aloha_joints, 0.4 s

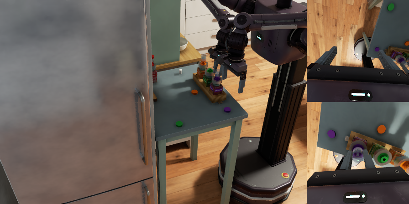R joints 116 33 -111 135 -70 4 -8, 344 -90 1040, 12 3 -99, 31 -95 0, 28. L joints 145 33 -134 100 -75 41 145, 488 217 1195, 0 0 -100, 0 -100 0, 110. Torso joints 800. Base. Camera 1314 1222 2058, -32 -73 -60, -91 42 -3
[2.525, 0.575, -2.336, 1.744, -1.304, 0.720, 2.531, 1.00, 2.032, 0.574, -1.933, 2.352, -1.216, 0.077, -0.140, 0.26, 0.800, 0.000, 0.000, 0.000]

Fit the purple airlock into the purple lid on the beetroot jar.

[2.524, 0.575, -2.336, 1.743, -1.303, 0.720, 2.530, 1.00, 2.031, 0.575, -1.932, 2.346, -1.217, 0.090, -0.145, 0.38, 0.800, 0.000, 0.000, 0.000]
